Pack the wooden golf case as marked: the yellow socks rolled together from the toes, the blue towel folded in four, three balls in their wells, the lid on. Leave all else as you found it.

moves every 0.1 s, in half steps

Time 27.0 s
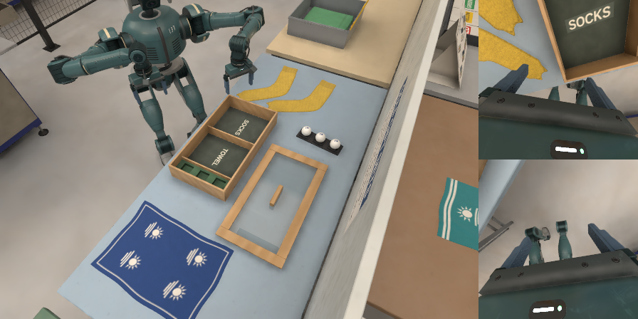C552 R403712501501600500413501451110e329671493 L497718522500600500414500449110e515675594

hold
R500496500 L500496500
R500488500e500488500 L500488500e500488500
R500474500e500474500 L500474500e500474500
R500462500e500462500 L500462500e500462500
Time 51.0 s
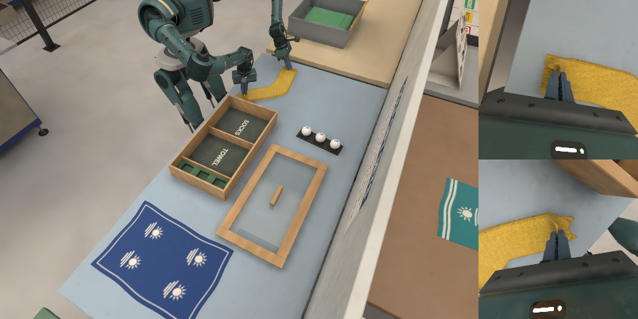C552 R502746545500600500402500483005e460667489 L566747596541590483463499407004e543664673

R498506504500500500540 L498506504500500500540
R500500500500500500535 L500500500500500500537
L500500500
hold
hold
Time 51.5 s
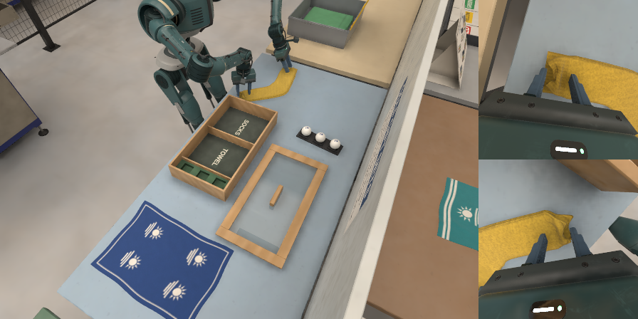C552 R502747546501600500402501483049e460668489 L566748597541590483464499407049e543664673

hold
hold
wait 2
R501474497 L500484500
R501444497 L500466500
R500416500 L496450498
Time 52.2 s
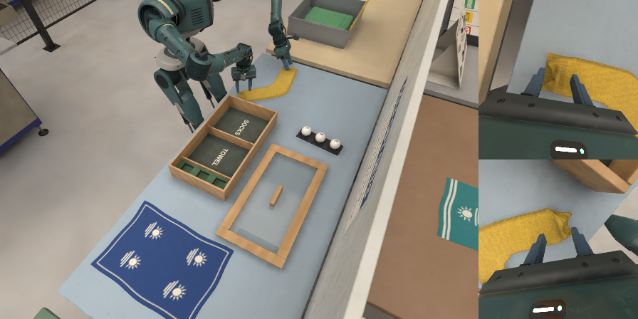C552 R502739545501600500402501482049e459665488 L566743597541590483464499407050e542663674

R499400498e494444490 L494442494e501470502
R494394485e484436484 L487442489e502470496
R490398471498498501500 L479448484503502501500e504476491
R487420457496486498500 L470458476506512503500e507480480
R483442445493474492500 L461470467511522503500
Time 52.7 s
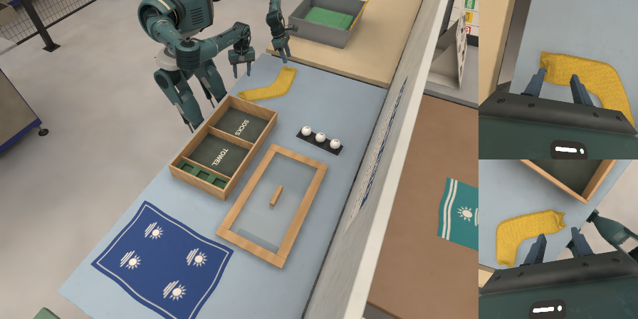C552 R500714538503600498403502475049e452650483 L560730592539591484458502409050e543656673

R479460431491468492500 L450484461514526504500
R478468421491464492500 L442494455513528506500
R475476415491464492500 L436502449513530506500e511490431
R473478412491464492500 L435506447515528505500
R473478412490464490500 L435508447514528504500
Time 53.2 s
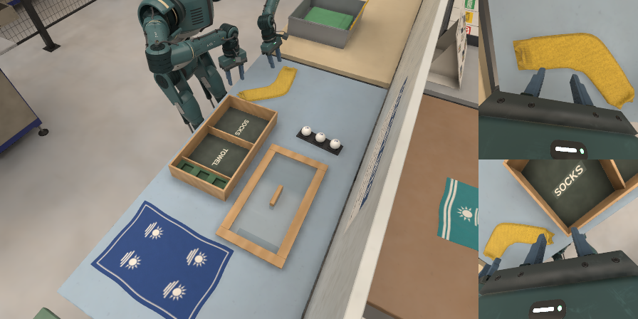C552 R493706516514599492417507445049e430647474 L544729578530594487436510424050e546653657

R473478412490464490500 L433508446513530506500
R474478414488464491500 L433508446513528506500
R474478414489464493500 L434508448512528505500
R473476412491464492500 L433508446512528505500e489502416
R474478414491464492500 L434506448513528506500e484498415
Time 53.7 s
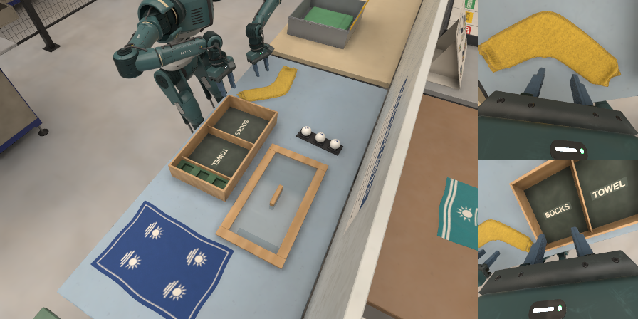C552 R485699492526596490441507420049e403649473 L525731564522597491417514446050e545654635

R474478414490464490500 L435506447515528505500
R474476414490464490500 L434506445512530505500
R475476415491464492500 L435508447512528505500
R475478415491464492500 L435508450513528506500
R476480422491466492500 L440506451512526505500
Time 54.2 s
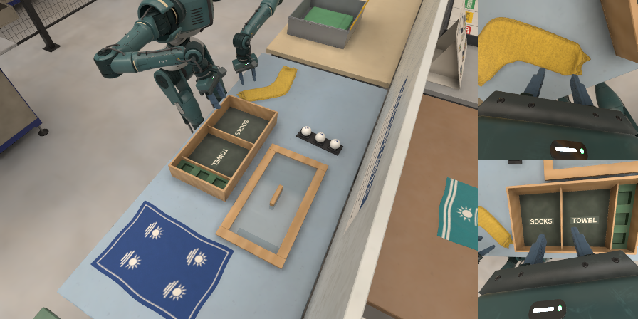C552 R478693469538592492471504404049e384652478 L507733549515599499405514472050e538657613

R479482434491470492500 L448504458509522504503
R486488455493480495500 L465504471506516503500
R492494474496490498500 L479502484504510502500
R499498489
L499500498
